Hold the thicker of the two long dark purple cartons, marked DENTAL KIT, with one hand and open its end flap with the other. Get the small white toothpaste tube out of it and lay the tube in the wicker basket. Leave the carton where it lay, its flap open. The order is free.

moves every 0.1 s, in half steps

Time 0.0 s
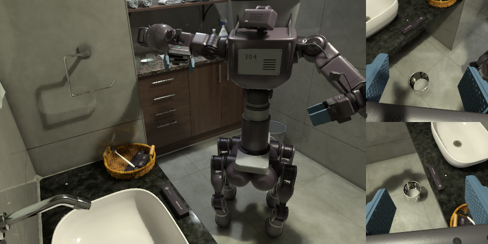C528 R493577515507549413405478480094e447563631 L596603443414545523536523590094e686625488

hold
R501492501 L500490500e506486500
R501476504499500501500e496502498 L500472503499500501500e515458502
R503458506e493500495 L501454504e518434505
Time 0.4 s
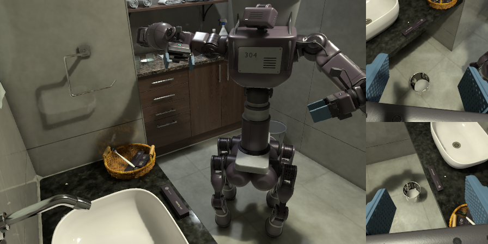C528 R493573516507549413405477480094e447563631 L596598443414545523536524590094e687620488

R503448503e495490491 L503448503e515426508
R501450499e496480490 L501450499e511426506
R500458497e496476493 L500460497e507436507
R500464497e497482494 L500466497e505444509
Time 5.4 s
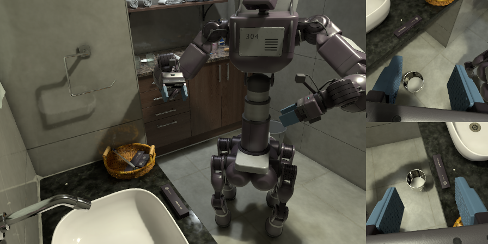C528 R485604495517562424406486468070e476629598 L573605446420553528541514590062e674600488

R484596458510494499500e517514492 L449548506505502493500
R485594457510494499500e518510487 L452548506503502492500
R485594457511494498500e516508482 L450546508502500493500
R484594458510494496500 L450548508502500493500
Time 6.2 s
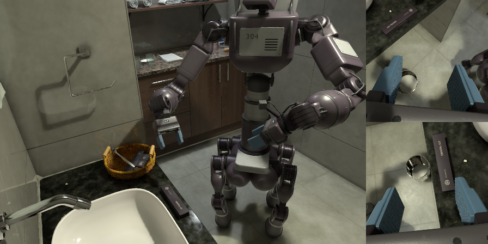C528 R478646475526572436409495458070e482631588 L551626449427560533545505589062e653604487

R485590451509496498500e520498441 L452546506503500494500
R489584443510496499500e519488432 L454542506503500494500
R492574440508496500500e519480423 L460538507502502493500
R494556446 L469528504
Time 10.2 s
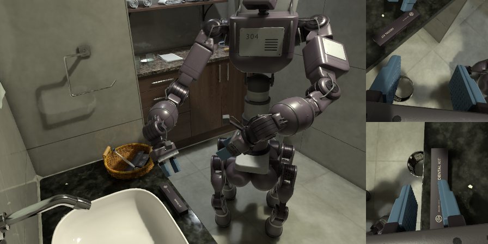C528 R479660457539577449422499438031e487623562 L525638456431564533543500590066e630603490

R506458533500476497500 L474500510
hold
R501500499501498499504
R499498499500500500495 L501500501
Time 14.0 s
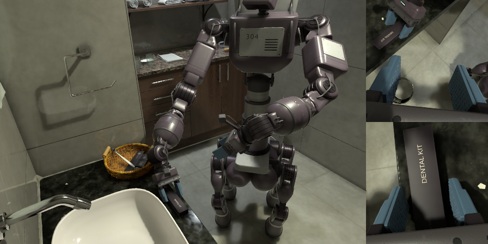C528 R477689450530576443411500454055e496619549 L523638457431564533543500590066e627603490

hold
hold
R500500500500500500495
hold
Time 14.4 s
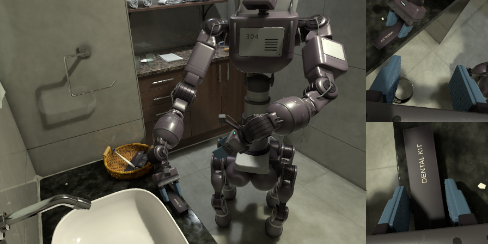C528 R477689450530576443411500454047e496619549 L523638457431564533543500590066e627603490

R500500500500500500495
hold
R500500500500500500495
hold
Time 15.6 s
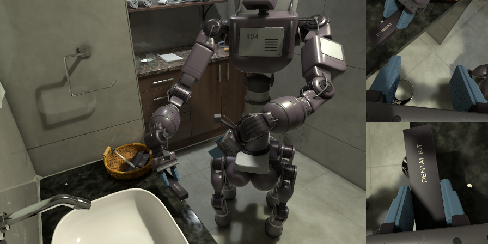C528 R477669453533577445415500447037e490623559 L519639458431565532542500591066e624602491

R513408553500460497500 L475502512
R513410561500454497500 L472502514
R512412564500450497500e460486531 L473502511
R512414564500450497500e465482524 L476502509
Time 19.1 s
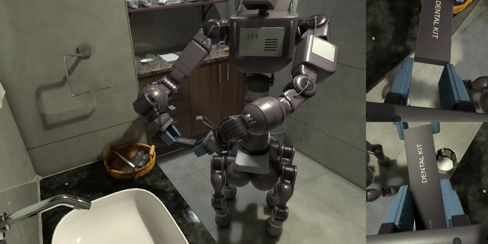C528 R482637476559576473458500409037e474617571 L504643467430563533542499591037e610601497

L504500499500500500497
L506500497500500500497
L507500496500500500497
L509500495500500500497
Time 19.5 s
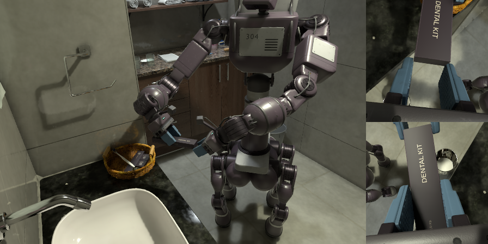C528 R483637475559576472458500409037e474617571 L505643467430563533542499591037e610602497

L509500495500500500497
L513500494
L515498492
L517494490499500496500
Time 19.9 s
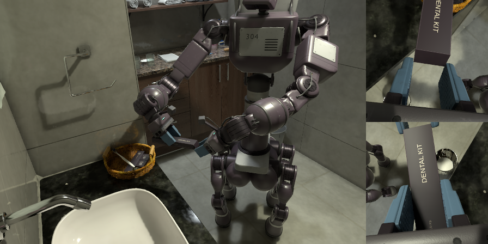C528 R482637475559576472457500409037e474617571 L507643466430563533542499591037e612602496

L513490494496500493500
L510488496495500488497
L509488498494500487497
L506486497494500487497
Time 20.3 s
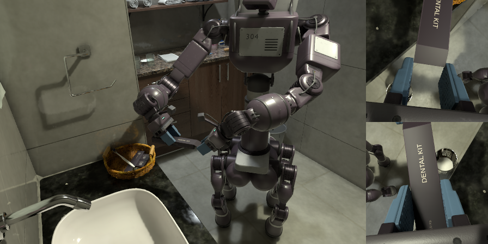C528 R482637476559576472458500409037e474617571 L509640465435570529542500591037e614599494

L503486497495500486497
L501484499495502486497
L500484500494502487500
L499484501494500487500
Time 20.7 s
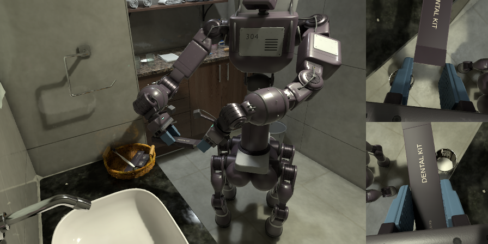C528 R482637475559576472457500410037e474617571 L509637465444578526542500591037e613595491

L494484503494500487500
L491486502494500487500
L490486504495500486500
L491492505495502488500
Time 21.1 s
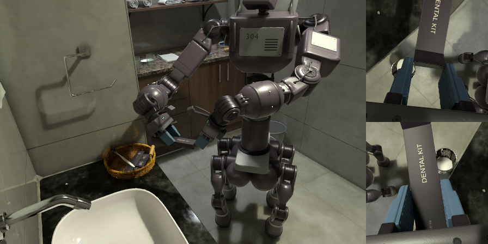C528 R482637475559576472457500410037e474617571 L508634465453585523542499591037e609589491

hold
L499500501
L500500500500500500497
L499500501500500500497
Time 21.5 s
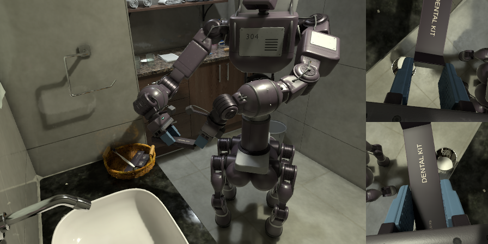C528 R482637476559576472457500410037e474617571 L508634465454586522542499591037e608588491

L499500501500500500497
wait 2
L500500500500500500497
L500500500500500500497
L499500499500500500497
L499502499500500500497
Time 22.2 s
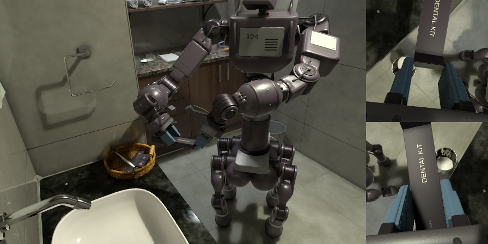C528 R482637475559576472457500410037e474617571 L507634465454586522542499591037e608588491

hold
L499502501500500500526
hold
hold
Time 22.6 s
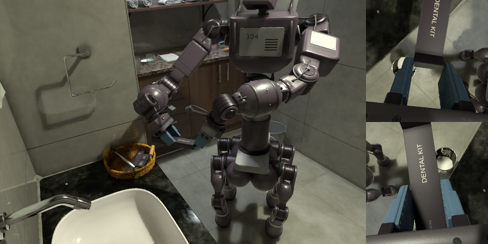C528 R482637476558576472457500410037e474617571 L507634466454586522542499591037e608588491

hold
hold
hold
hold
hold
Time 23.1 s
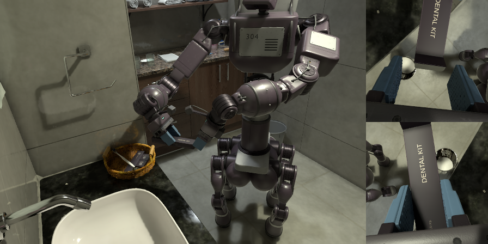C528 R482637476559576472458500409037e474617571 L507634466454586522542499591063e608588491

L512494495
L529486487
R496500498501506499500 L551488476504500507500
R489498494503518497500 L571496468508500517500
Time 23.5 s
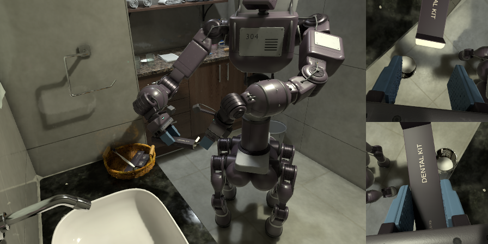C528 R481637475559576471454501411037e474617571 L515632462451584523542499591063e615589488

R481498491507532496500 L582508463513500526500
R475498487509542495500 L581518464517500533500e591564502
R469500487509548495500 L569522469515500532500
R467500487510552493500 L554518476511500527500
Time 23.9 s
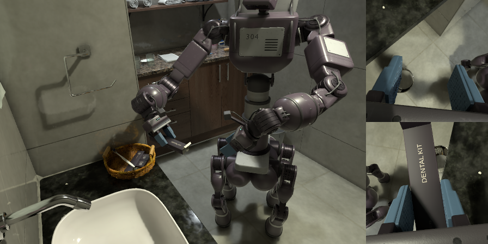C528 R475637473550576458429509431037e474619574 L531636454433568531542499591063e634601487

R465498486512552495500e505510509 L532508485508500517500
R465498488510552496500e507510507 L513506494
R467502490510552499500e505508509
R466502493508552503500 L499500501500500500500
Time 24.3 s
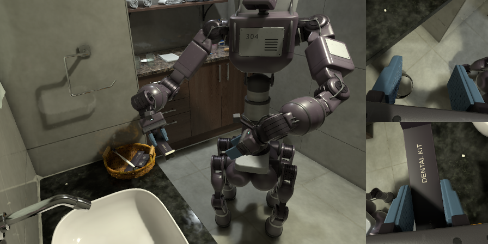C528 R468636470533579448408515465037e475620575 L534636453430563533542499591063e638604488

R469504496508552506500
R468504497510552508500 L501500499
R466504498509552510500
R467504503509552513500e507506496
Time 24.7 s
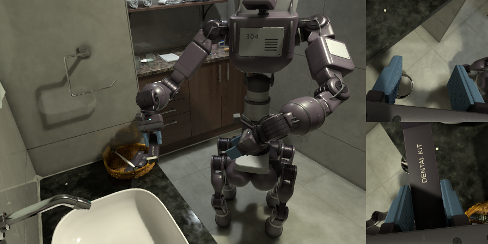C528 R461637470506584446401510504037e475621577 L534637453430563533542499591063e638604488

R469506504511552515500e510506493
R470506506512550516500e505500490
R470506508510548517500e488484492
R470506511512548519500e475470493
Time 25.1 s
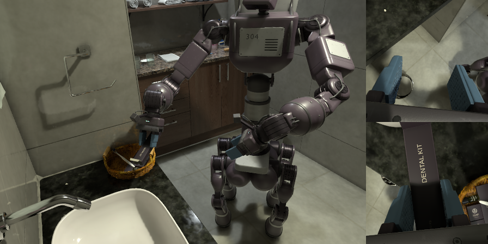C528 R454639471477587456409496541037e475621575 L534637453430563533542499591063e638604488

R470506511512548519500e472462487
R471510513512550519500e474462480
R472510514512550519500e478462476
R475510517510550517500e484462471
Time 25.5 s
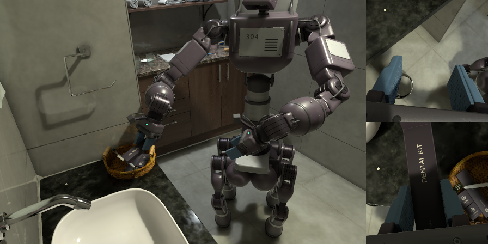C528 R448641474452585478432480570037e470612571 L534637453430563533542499591063e638604488

R476510519509550513500e490462468
R476514519508550512500e495464464
R478518520508552512500e499468460
R481520520507552507500e505472461
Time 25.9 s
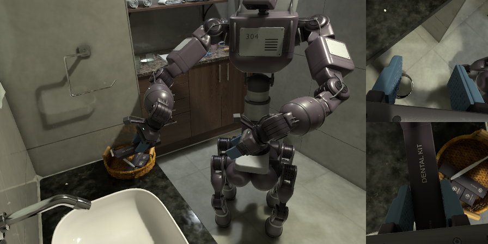C528 R443645479441581504466470589037e468605564 L534637453430563533542499591063e638604488

R483522520504552504500e506474462
R486526523501554501500e507476464
R489532524500554500500e510480467
R490532522497552497500e511484471
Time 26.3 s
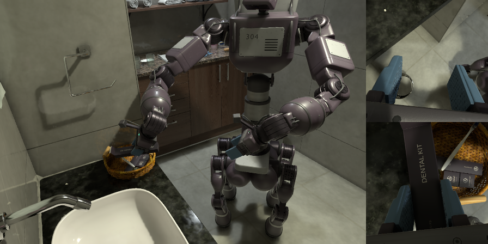C528 R440651484447580528504469595037e470600556 L534637453430563533542499591063e638604488

R492534524496552496500e511486474
R492534524495552494500e513486475
R493532520496544496500e512488478
R496524514496534498500e511492482
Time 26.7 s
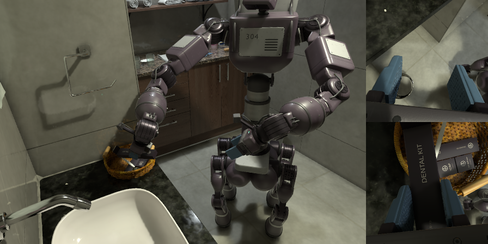C528 R439658488463583542536471589037e473597551 L534637453430563533542499591063e638604488

R498514510497522500500e508498490
R498504504499510499500e504500496
hold
hold
hold
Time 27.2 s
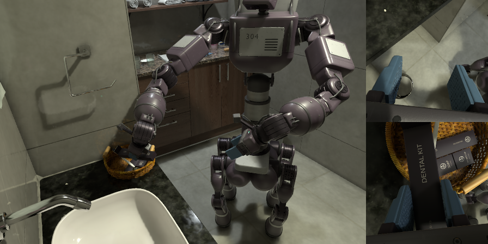C528 R439659489467583544542471586037e474596549 L534637453430563533542499591063e638604488

R493514504495500491500
R485532511491500484500
R481542517488500478500
R481542517487500477500
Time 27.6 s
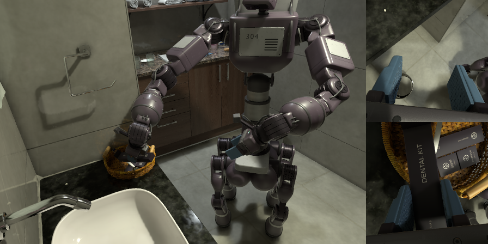C528 R436665491476589539539472588037e473598551 L534637453430563533542499591063e638604488

R482538516487500480500
R484528512488500481500
R485510511487500477500
R484494509484500471500
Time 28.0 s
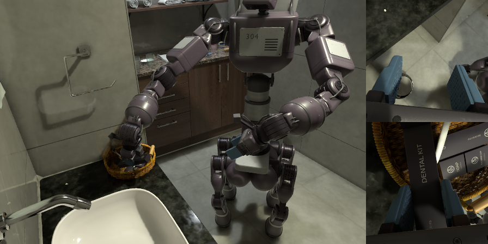C528 R432671494491595530535475590037e471600555 L534637453430563533542499591063e637604488

R484488509483500469500
R485488508486500472500
R488490505488500478500
R493492504491500484500
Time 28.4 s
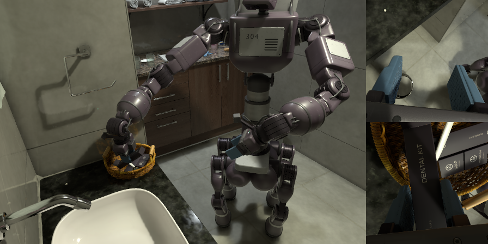C528 R429668496510598519530479593037e468598557 L534637453430563533542499591063e638604488

R496496504495500491500
R500498500
R509498495
R519496491
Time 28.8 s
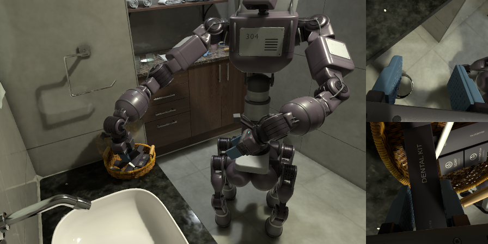C528 R429667495514598516529480593037e468597557 L534637453430563533542499591063e637604488

R526494487
R532494485
R532492482 L500500500
R529494484
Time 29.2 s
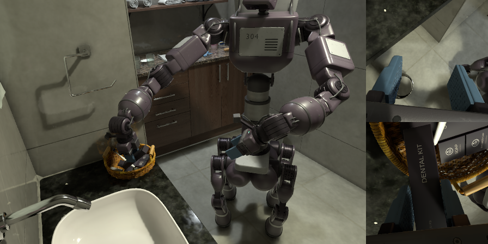C528 R436666492514598517529480593037e468599559 L534637453430563533542499591063e637604488

R517496490
hold
hold
hold
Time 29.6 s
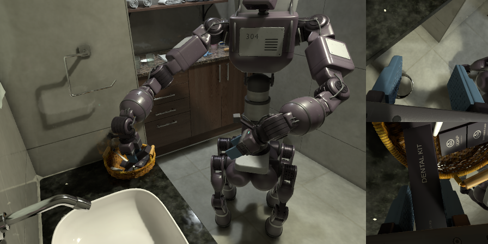C528 R438666491514598517529480593037e468599559 L534637453430563533542499591063e638604488

R507484496507500510500
R516468491512498522500
R528462483514482528500
R535470479514468525500
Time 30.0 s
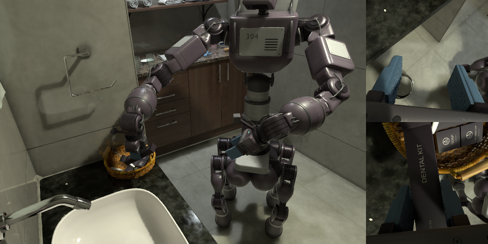C528 R442659488497597525524476594037e467597558 L534636453430563533542499591063e638604488

R537486475511456515500
R534500475507448502500
R532508476504446496500e512508489
R532512479500446494500 L500500500
